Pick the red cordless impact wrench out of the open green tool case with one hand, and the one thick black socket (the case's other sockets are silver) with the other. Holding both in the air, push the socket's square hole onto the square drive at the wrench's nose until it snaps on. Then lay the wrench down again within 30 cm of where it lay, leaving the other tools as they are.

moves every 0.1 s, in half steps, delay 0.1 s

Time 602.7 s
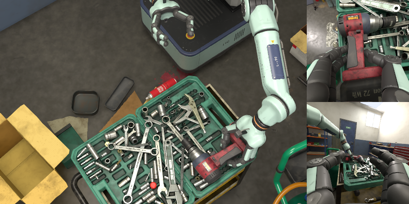C565 R510851478532483407405494469074t500451676i515548678m485547678e442816602 L553888379452584475450497586039t500527675i515466679m485465679e578821485

Lt500500499
Lt500502500i500498500m500498500
Lt500509500i500495499m500495499
Lt500514501i500492498m500492498
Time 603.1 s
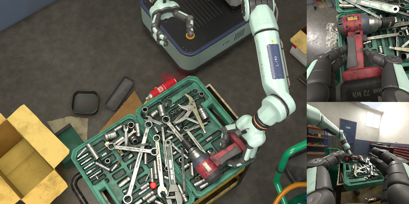C565 R510851478531482407405494469074t500451676i515548678m485547678e442816602 L553888379452584475450497586043t500529675i515463679m485463680e578821485

Lt500514501i500491499m500491499
L502500501t500513501i500491499m500491499
Lt500512501i500491500m500491500
Lt500510500i500492500m500492500
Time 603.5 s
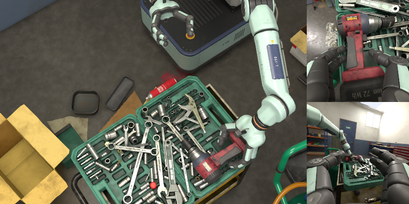C565 R510851478532482407405494469074t500451676i515548678m485547678e442816602 L553888379452584475450497586074t500548676i515452678m485452678e578821485

Li500495500m500495500
hold
hold
hold
hold
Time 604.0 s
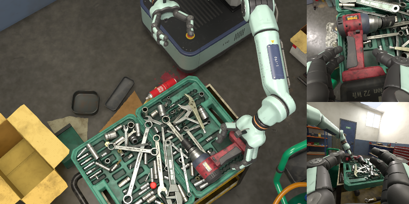C565 R510851478532482407405494469074t500451676i515548678m485547678e442816602 L553888379452584475450497586084t500554676i515447678m485447678e578821485

hold
L500498500
L500494500
L503478503
L507458504
L513436506
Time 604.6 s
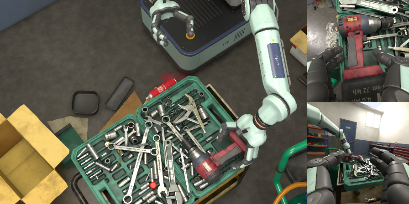C565 R510851478532482407405494469074t500451676i515548678m485547678e442816602 L554884380452584475450497586084t500554676i515447678m485447678e578819485

L518426510
L525420514
L532416519
L534424520
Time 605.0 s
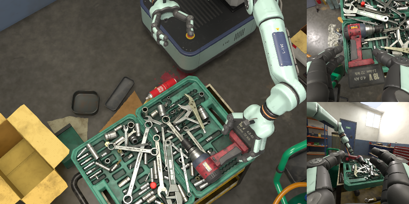C565 R510851478532482407405494469074t500451676i515548678m485547678e442816602 L559867382452584475449497586084t500554676i515447678m485447678e580812488

L530436516
L525448514
L520460511
L510476508
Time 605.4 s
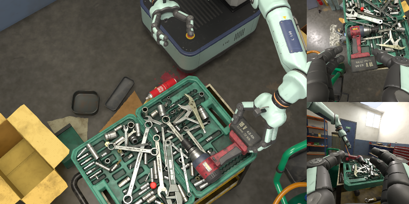C565 R510851478532482407405494469074t500451676i515548678m485547678e442816602 L565855385452584475450497586084t500554676i515447678m485447678e583809490

hold
hold
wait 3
L500502500
L501502498
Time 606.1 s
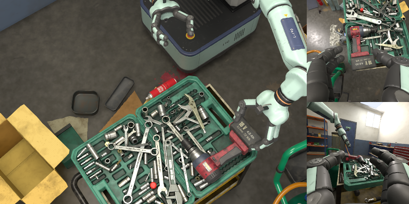C565 R510851478532482407405494469074t500451676i515548678m485547678e442816602 L565855385452584475450497586084t500554676i515447678m485447678e583809490

L501502498
hold
hold
hold
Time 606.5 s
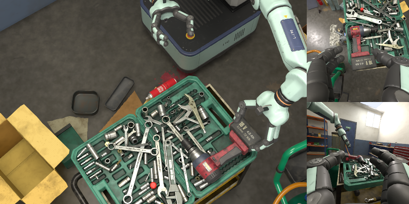C565 R510851478532482407405494469074t500451676i515548678m485547678e442816602 L565855385452584475450497586084t500554676i515447678m485447678e583810489

hold
hold
hold
hold
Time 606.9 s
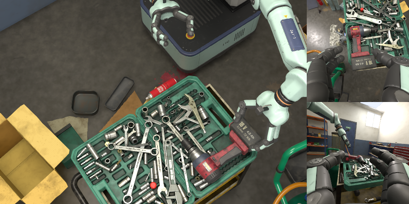C565 R510851478532482407405494469074t500451676i515548678m485547678e442816602 L565855385452584475450497586084t500554676i515447678m485447678e583810489

hold
hold
hold
hold
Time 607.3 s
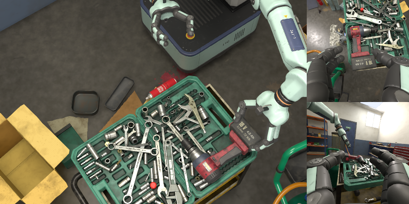C565 R510851478532482407405494469074t500451676i515548678m485547678e442816602 L565855385452584475450497586084t500554676i515447678m485447678e583810489

done
